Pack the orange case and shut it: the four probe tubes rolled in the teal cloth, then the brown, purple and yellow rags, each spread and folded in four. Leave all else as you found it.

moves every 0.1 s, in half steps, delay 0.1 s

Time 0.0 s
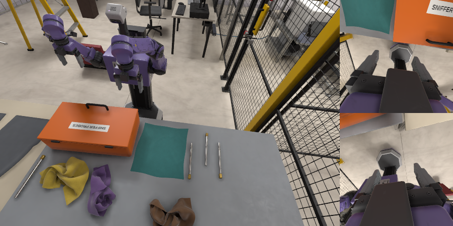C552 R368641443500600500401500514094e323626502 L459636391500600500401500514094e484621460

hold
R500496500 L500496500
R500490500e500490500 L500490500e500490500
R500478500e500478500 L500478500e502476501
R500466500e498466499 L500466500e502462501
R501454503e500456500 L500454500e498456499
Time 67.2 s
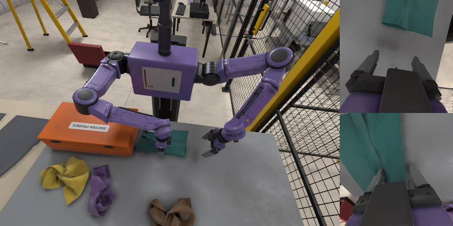C552 R500702344501600500486500401063e420625359 L556692344458591506514500599093e619589393

R501502507
R501500507500500500492
R501500507
R500500509500500500490
R500500509
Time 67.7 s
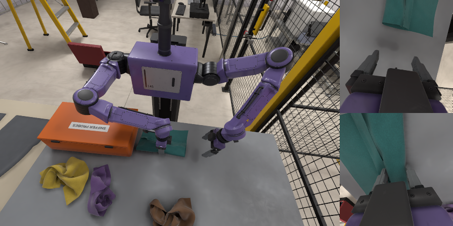C552 R500702345501600500486500401051e420625359 L556692344458591506514500599093e619589392

R501500507500500500495
R501500507
R501500507500500500493
R501500507
R501498507
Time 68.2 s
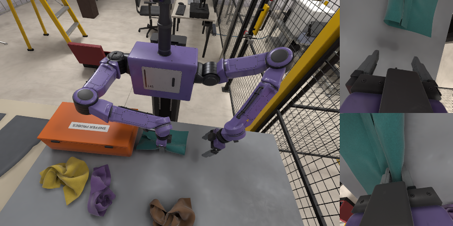C552 R500702347501600500486500401030e420625359 L556692344458591506514500599093e619589393

R501500507
R500500504
hold
hold
hold
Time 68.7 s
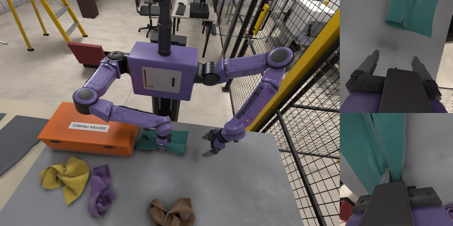C552 R501702348501600500486500401030e420625359 L556692344458591506514500599093e619589393

R500500500500500500492
hold
hold
hold
hold
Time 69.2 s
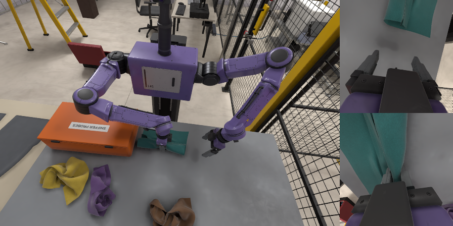C552 R501702348501600500486500401026e420625359 L556692344458591506514500599093e619589392

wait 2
R499502497497500501500 L502498496501500498500
R500502496495500502500 L504494491503500495497
R502500492489500504500 L511490483505502489500
R504498487483500503500 L516484477508502484496
R507496481476500504500 L523476467509502478500
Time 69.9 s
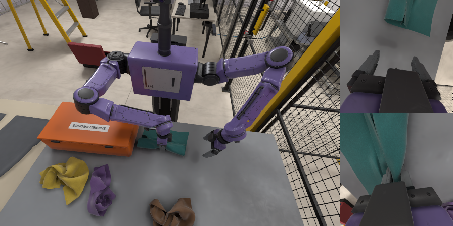C552 R501702347499600494486494401026e421623359 L558691342464593508515497599087e616587390

R509494478471502506500 L527470458511502472496
R511490477466500506500e529480496 L529466454512504470500
R512488475466500506500e529484496 L530466452513504469496
R512488475467500504500 L530466452513504469500
R511486477467500504500 L528466451515504469495
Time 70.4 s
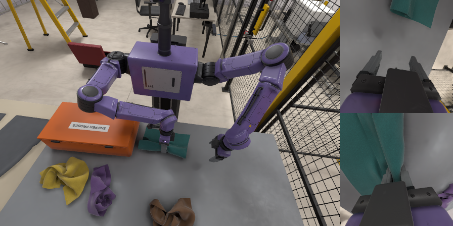C552 R503700342495595470487470406025e427619358 L564683331486597518515484598079e604579380

R511486477464500505500 L520470454517504470500
R510486478464500505500 L508476455519504474497
R511488477466500506500e536486500 L488490461525504481500
R508492479474500503500 L476502471523502489500
hold
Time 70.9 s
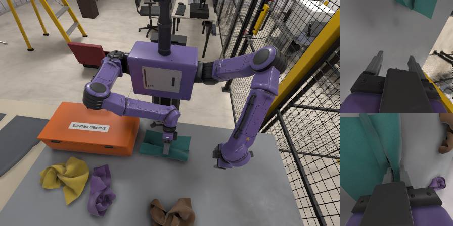C552 R506697337492585449488448415022e434615358 L566679323504595532513467594071e591577369

L491502496505500498500
R501500503497500501500
hold
hold
hold
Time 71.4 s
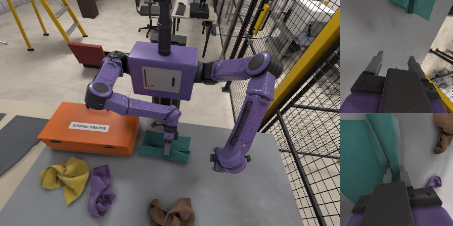C552 R506697336491583445488444418022e436615358 L564680322505593536513463592071e587579365

hold
hold
hold
hold
hold
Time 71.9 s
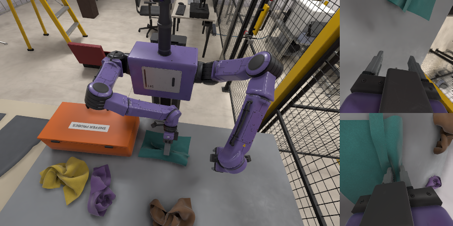C552 R506697336491583445488444418022e436615358 L564680322505593536513463592071e587579365

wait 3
R501498503500500500506
R500494504500500500509
R501490507
R500486509
R502486510
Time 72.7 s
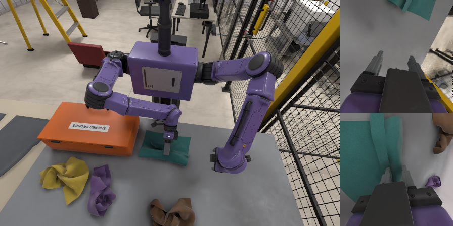C552 R506696337491583445488444418031e436614358 L564680322505593536513463592071e587579365

R502486510
hold
hold
hold
R500498500
R500490500e498494499 L500490500e500492500
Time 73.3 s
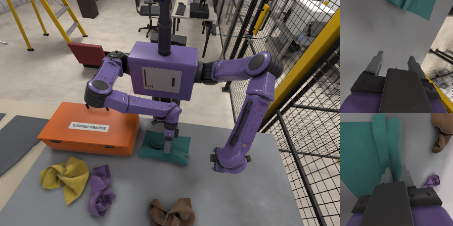C552 R506694338491583445488444418031e436612358 L564680322505593536513463592071e587579365

R500476500e498480499 L500476500e500476500
R499458502e498462499 L500458500e500460500
R499444502e499446502 L499444502e499448502
R499440502e499442502 L499438502e498444504
R500442500e499444502 L499442502e499446502
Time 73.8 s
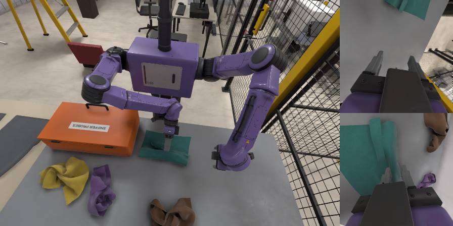C552 R506686338491583445488444418031e436606358 L564672322505593536513463592071e587573365

R500448500e500448500 L500448500e500450500
R500450500e500450500 L500452500e501452498
R500452500e500450500 L500452500e501452498
R500458500e501456498 L500456500e500454496
R500472500e501468498 L500470500e499464493
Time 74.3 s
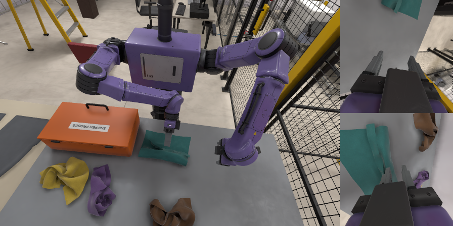C552 R506674338492583445488444418031e436594359 L564660322505593536513463592071e587561365

hold
hold
hold
hold
hold
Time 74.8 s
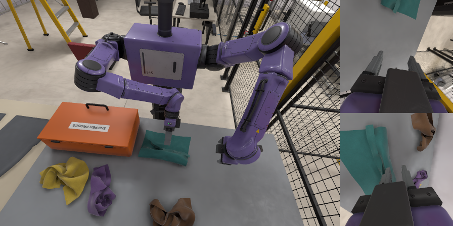C552 R507672338491583445488444418031e436590358 L564657321505593537513463592071e587557364

hold
R496500503503500499500 L495502506498500499489
R494502508504500500500 L490508511496500500486
R489506517507500499500 L482514523493500501500
R486508524512500499500 L474522532488500503496
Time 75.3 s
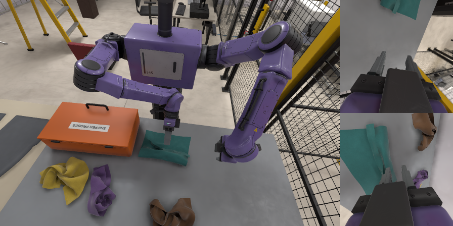C552 R506672339492584446488445417031e435590358 L563658323505594535513465593057e587556365

R479512534517500497500 L463530549483500503500
R474514541522500495497 L454538558480500504495
R469518545524500496500e454512502 L449542564479500503500
R468518547526500497500e456518503 L446544565477500502496
R468518547526500497500 L448544566476500504500
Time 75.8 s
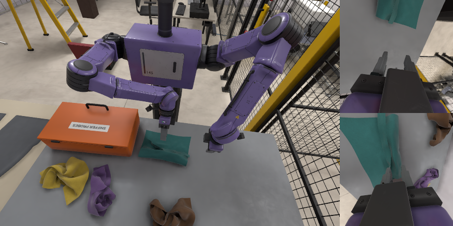C552 R500675348494592461487460409028e427592359 L553667336503598520513480597044e585551370

R470516548527500495500 L449544564476500504495
R470516548527500495500 L449544564478500505500
R470518548526500497497 L444544564479500503495
R471524546526500497500e461524508 L443544563483500503500
R475530543526500497500e465534508 L440546560489500504495
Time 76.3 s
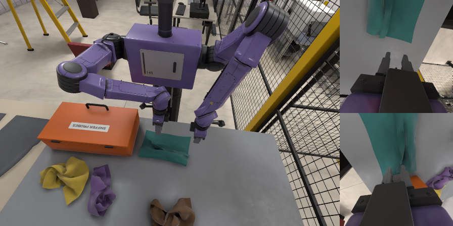C552 R494679358497598478486478403025e419594360 L542677349501600504514496599034e572546370

R477538542524500496500 L439550557
R483542539523500498500 L439552553
R491540531519500498500 L448546544
R495534524514500498500 L457536534
R497522514510500498500 L473522523
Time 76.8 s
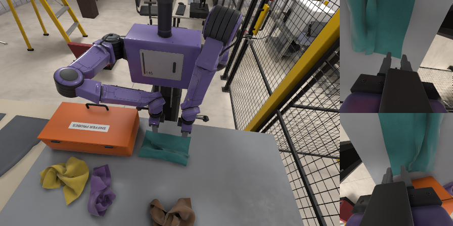C552 R490687367499600496486495401025e413602362 L529687361500600500514499599029e541549369

L486510511500500500497
Le497502496
Le512500490
R500500500 Le520500487
Le528502484
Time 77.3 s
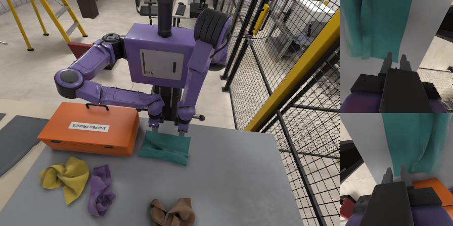C552 R490689368500600499486499401025e412604362 L526689363500600501514499599026e536551368

Le542504478
Le562508468
R500500500 L499502502e564514464
R501504503502500501500 L496506505e543516472
R500506504 L493506505e517512484
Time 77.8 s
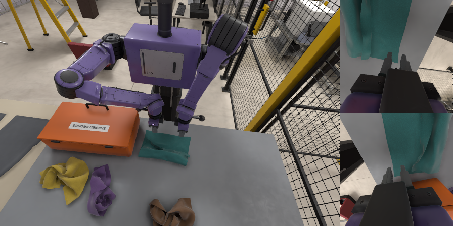C552 R490690368500600499486499401025e412604362 L526690363500600501514499599026e547553362

R498504504503500499500 L493504505e502506492
Le499502497
hold
hold
hold
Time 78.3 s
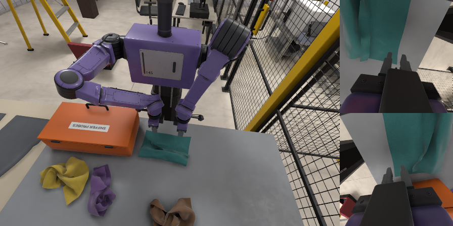C552 R489690369500600500486500401025e412604362 L525690364500600500514499599026e547554361

hold
R500504500 L500502500
R499510502 L500508500
R499518502e502516501 L501516498
R500526500e502520501 L499526497
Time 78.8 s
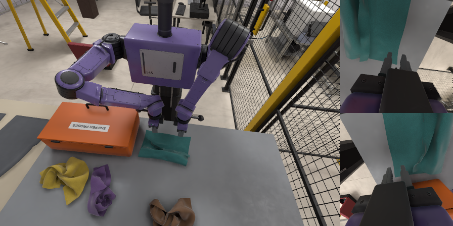C552 R489692369500600500486500401025e412605362 L525692364500600501514499599026e546555360

R500536500e506528501 L500536496499500502500
R500542500e506530501 L500542496
R501542503e506530501 L502540496e512546466
R502534501e506522501 L500534496
R501524503e502516501 L500524500498502499500
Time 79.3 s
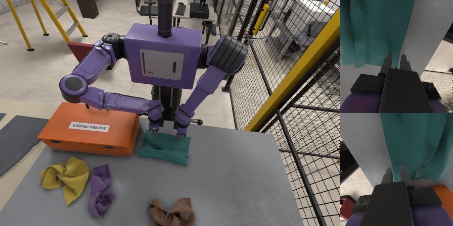C552 R490700369500600500486500401025e413612362 L526700363500600500514500599026e547564353

R500514500 L498514499
R500508500
L500502500
hold
hold
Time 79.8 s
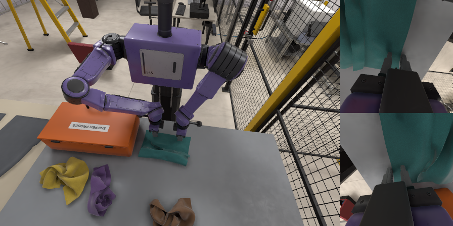C552 R490702369500600500486500401025e413613362 L525702363500600500515500599026e547567352

hold
L500500500
R500502500 L500502500
R500504500 L500504500
R500506500 L500506500
R500506500500500500490 L500504500500500500491
R500506500500500500490
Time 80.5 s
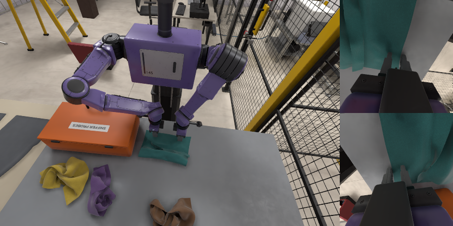C552 R490703369500600500486500401025e413613362 L525703363500600500515500599026e547568351

R500504500500500500490 L500504500
hold
R500504500500500500494 L500504500500500500492
hold
hold
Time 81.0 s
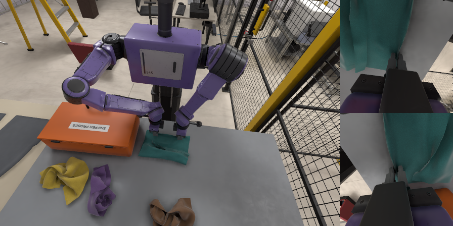C552 R490703369500600500486500401008e414613362 L525703363500600499515501599008e548568351

hold
R499504502500500500495 L500502500502500501495
hold
hold
L500504500
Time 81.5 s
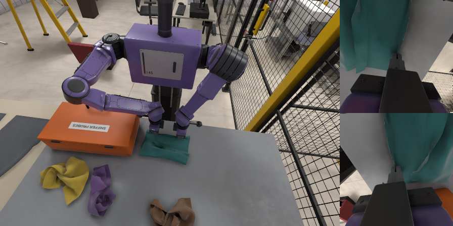C552 R490703369500600499486499401002e414613362 L525703363500600500515500599002e548568351

hold
R500506500502500501490 L500504500500500500490
hold
hold
hold
R498502499 L501500498
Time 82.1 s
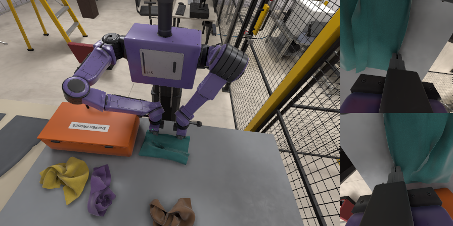C552 R490703369500600499486499401002e414613362 L525703363500600499514501599002e548568351

R498498499 L501496498
R497490496 L501488498
R498480495 L499478497501498498500
R498468490 L499468493
R497462488501498498500 L499460488e478452536
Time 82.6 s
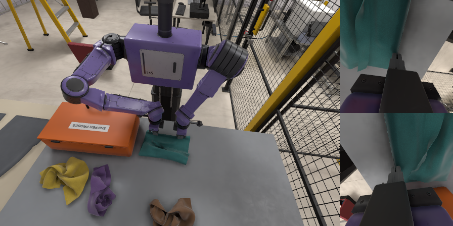C552 R489701368500600500486500401002e413612362 L525700362500600500514500599002e547565353

R495458482 L499458484e490454535
R497460479 L498460481e517464524
R497460474 L498462477e544476510
R497464474 L497464474502500501500e566486501
R497464470 L497466470
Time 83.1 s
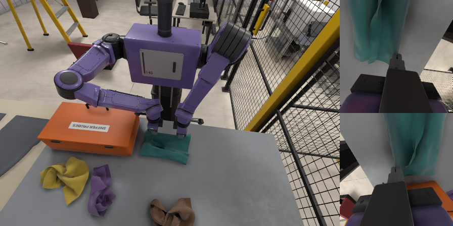C552 R489691363501600500487500401002e411606362 L525691358500600500514500599002e548556359

R497466470e493486501 L497468470
R496468467 L496468467
R494470466 L496468467
R493472463 L495472464
R494474462 L494474462
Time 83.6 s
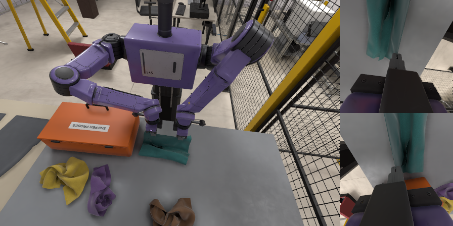C552 R488683355501600500487500401002e408601363 L524683350500600500514500599002e564555360

R495478460 L495480460
R493484459e502498501 L494484457
R494486457e497502501 L494488457
R494490457e503504499 L495490455
R493492454e505500498 L493492454
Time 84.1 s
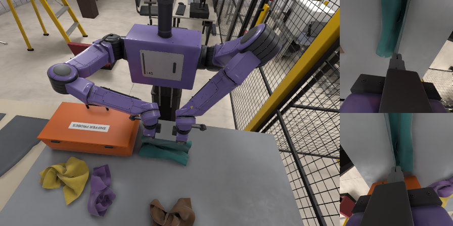C552 R487679347501600500487500401002e408599364 L523679342500600501514500599002e569557359

R493498454e505502498 L493496454
R493500454e505504498 L495500455
R493504454e506512496 L495504455
R495508455 L495510455
R494514457 L494514457
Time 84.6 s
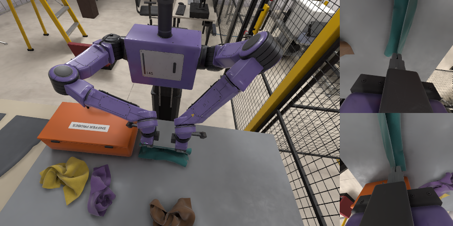C552 R485679335501600501487501401002e409601363 L521679330500600501514499599002e570561355

R493520459 L493518459
R493522459 L495520460e497532483
R494524462 L496524462
R497526465 L497528465
R496526471 L496526471
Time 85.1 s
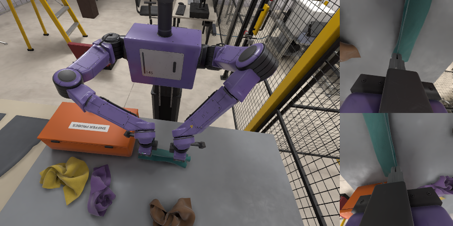C552 R484684327501600501487501401002e411604362 L520684322500600501514499599002e569567352

R495524478 L496522476
R496516485 L496516485
R500510491 L498510490
R500504496
hold
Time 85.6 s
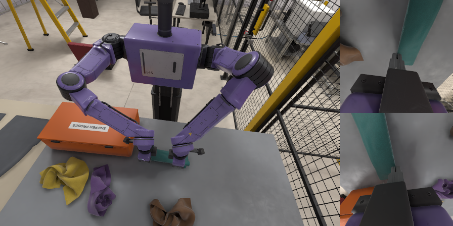C552 R483688323501600500487500401002e413607362 L519688318500600500514500599002e568571349

hold
hold
hold
R500502500502500501500 L500502500503500499500
R501504498504500500500 L501504498505500498500
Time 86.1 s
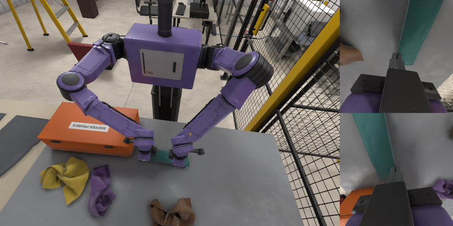C552 R483688323501600500487500401002e413607361 L519688318500600500514500599002e567572349

R500508496511500501500e510516498 L500508496510500498500
R499510493516502499500 L500510491514500498500
R498516490521500497500 L498516490521500497500
R497520488524500496500 L497520488526500497500
R496522485529500496500 L496522485529500496500
